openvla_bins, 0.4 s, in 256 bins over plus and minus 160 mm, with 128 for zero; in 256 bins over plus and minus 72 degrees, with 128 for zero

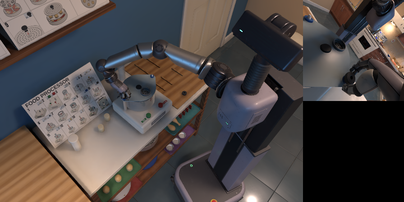R -147 -29 1325, 0 61 80, 84 43 -33, 36, tips 12 15 105, 20 63 105, 6 63 105, -8 34 55. Base. Camera 1257, 0 -61 -80

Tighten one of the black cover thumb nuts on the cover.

128 128 128 128 142 146 29 128 135 127 128 123 128 128 123 128 128 128 128 128 128 128
